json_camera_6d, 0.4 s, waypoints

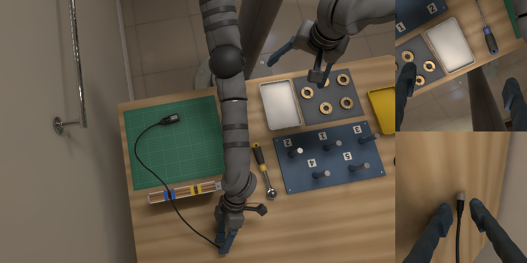R 78 358 868, -14 88 45, 20 47 -86, 26. L 257 -157 709, 0 23 97, -90 -43 10, 124. Camera 953, 0 -23 -97
{"right": {"position": [0.078, 0.358, 0.868], "rotation": [0.969, 0.031, 0.243, 0.200, 0.475, -0.857], "gripper": 0.026}, "left": {"position": [0.257, -0.157, 0.709], "rotation": [-0.440, 0.874, -0.205, -0.898, -0.427, 0.104], "gripper": 0.124}}

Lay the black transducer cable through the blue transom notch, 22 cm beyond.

{"right": {"position": [0.079, 0.344, 0.844], "rotation": [0.970, 0.029, 0.243, 0.199, 0.484, -0.852], "gripper": 0.026}, "left": {"position": [0.257, -0.157, 0.709], "rotation": [-0.440, 0.874, -0.205, -0.898, -0.427, 0.104], "gripper": 0.124}}
